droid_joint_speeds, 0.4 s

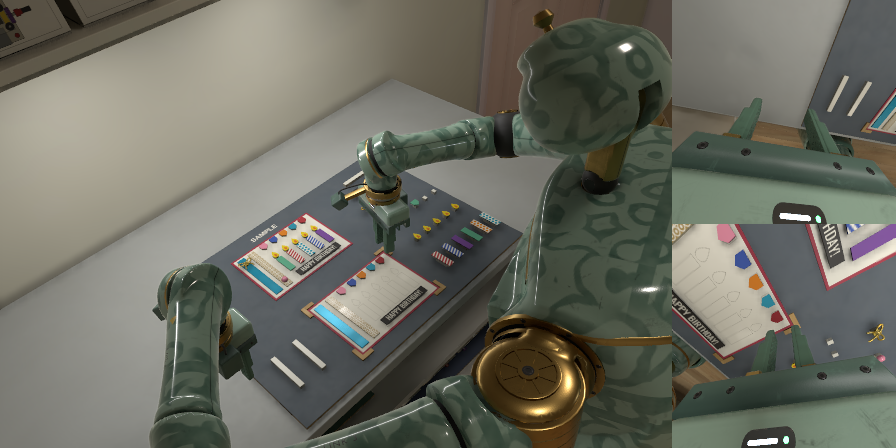R joints 63 36 -61 110 112 -132 52, 456 -163 49, 0 0 -100, 86 -51 0, 22. L joints 96 53 -90 104 121 -106 69, 494 270 110, 0 0 -100, -26 -96 0, 60. Torso joints 286. Base. Camera 35 591 893, 43 -60 -67, -85 -51 -8

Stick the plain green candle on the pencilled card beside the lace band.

[-0.03, 0.33, -0.06, 0.32, -0.02, 0.20, 0.64, 0.80, 0.00, 0.00, 0.00, 0.00, 0.00, 0.00, 0.00, 0.46, 0.000, 0.000, 0.000, 0.000]
